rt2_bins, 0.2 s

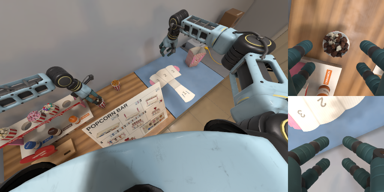R 648 -290 239, 26 -1 -97, 11 99 2, 17, tips 19 -17 131, 19 17 131, -19 17 131, -19 -17 131. L 458 227 161, 11 -14 -98, -77 -63 0, 64, tips 19 40 131, 19 -40 131, -19 -40 131, -19 40 131. Base. Head -13 62. Camera 118 -14 681, 46 -11 -88, -22 -97 0

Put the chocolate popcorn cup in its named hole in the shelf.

0 128 128 128 128 128 128 214 128 128 128 128 128 128 128 128 128 128 128 128 128 128 107 128 128 128 107 128 128 128 128 128 128 128 128 128 128 128 128 128 128 128 128 128
